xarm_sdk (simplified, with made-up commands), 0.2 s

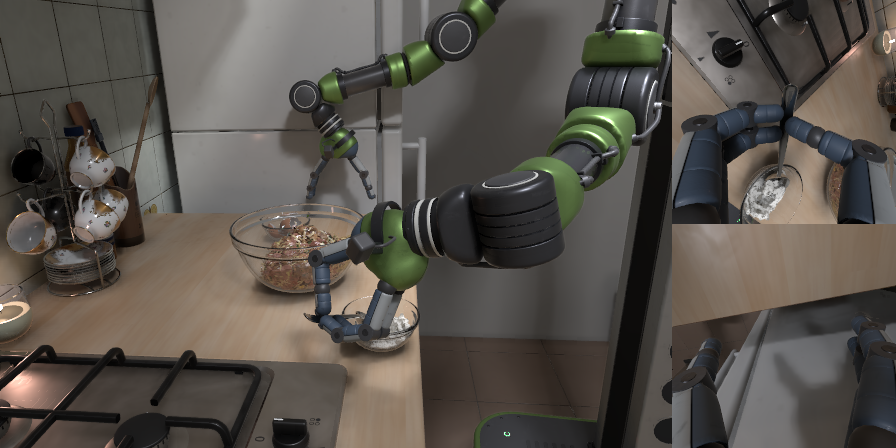R 584 -92 45, 0 0 -100, 100 0 0, 126, tips 0 -75 146, 12 74 147, -12 74 147. L 461 585 94, 65 10 -75, 68 -52 52, 1, tips 0 10 129, 12 -9 131, -12 -9 131. Camera 330 1073 384, 21 -92 -33, -98 -21 -4
right.set_servo_cartesian([583.6, -91.6, 45.3, -179.9, 0.1, 90.0])
right.set_gripper_position(850)
right.move_thumb(0.0, -74.8, 145.6)
right.move_index(11.5, 73.6, 146.7)
right.move_middle(-11.5, 73.6, 146.7)
left.set_servo_cartesian([461.4, 585.1, 94.0, 145.5, -23.8, 68.0])
left.set_gripper_position(10)
left.move_thumb(0.0, 9.6, 129.5)
left.move_index(11.5, -9.1, 130.8)
left.move_middle(-11.5, -8.6, 131.3)

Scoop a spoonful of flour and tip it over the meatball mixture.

right.set_servo_cartesian([583.7, -91.5, 45.3, -179.9, 0.1, 90.0])
left.set_servo_cartesian([461.9, 583.1, 88.5, 139.7, -26.3, 66.9])
left.set_gripper_position(0)
left.move_thumb(0.0, 5.7, 127.3)
left.move_index(11.5, -6.2, 129.3)
left.move_middle(-11.5, -5.5, 129.6)
